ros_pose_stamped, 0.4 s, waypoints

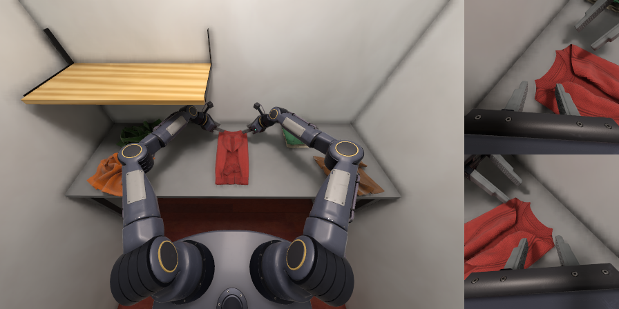R 709 -83 859, 37 59 -72, 84 -54 -1, 46. L 730 69 850, 33 -63 -71, -89 -47 0, 46. Base. Head 0 52. Camera 50 0 1469, 61 0 -79, 0 -100 0
right_pose: {position: {x: 0.7089, y: -0.0829, z: 0.8587}, orientation: {x: -0.814, y: -0.443, z: -0.328, w: 0.183}}
right_gripper: {position: 0.0464}
left_pose: {position: {x: 0.7304, y: 0.0695, z: 0.8498}, orientation: {x: 0.791, y: -0.478, z: 0.328, w: 0.198}}
left_gripper: {position: 0.0462}
base: {forward: 0.0000, left: 0.0000, turn_left: 0.000}
head: {pan: 0.000, tilt: 0.908}

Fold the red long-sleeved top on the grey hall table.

right_pose: {position: {x: 0.7296, y: -0.0725, z: 0.8492}, orientation: {x: -0.794, y: -0.472, z: -0.329, w: 0.197}}
left_pose: {position: {x: 0.7306, y: 0.0694, z: 0.8497}, orientation: {x: 0.791, y: -0.478, z: 0.328, w: 0.198}}
base: {forward: 0.0000, left: -0.0001, turn_left: 0.000}
head: {pan: 0.002, tilt: 0.906}
